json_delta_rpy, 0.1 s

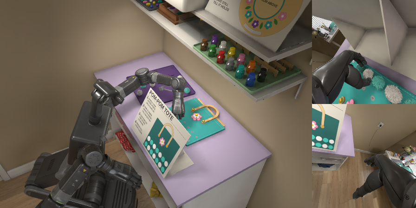R 320 -347 1043, 0 0 -100, 100 0 0, 96, tips 15 -12 123, 21 106 124, 4 106 125, -13 107 122, -28 104 102. L 531 187 872, 0 0 -100, 1 100 0, 44, tips 15 -17 124, 24 -76 125, 6 -76 125, -10 -40 63, -22 -40 56. Base. Camera 513 -955 2060, -6 73 -68, 100 6 -3

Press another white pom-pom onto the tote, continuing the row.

{"right": {"position": {"x": -0.1, "y": 0.3, "z": 0.2}}, "left": {"position": {"x": -14.7, "y": 17.0, "z": 0.1}, "rotation": {"roll": 0.0, "pitch": -0.1, "yaw": 1.0}}}
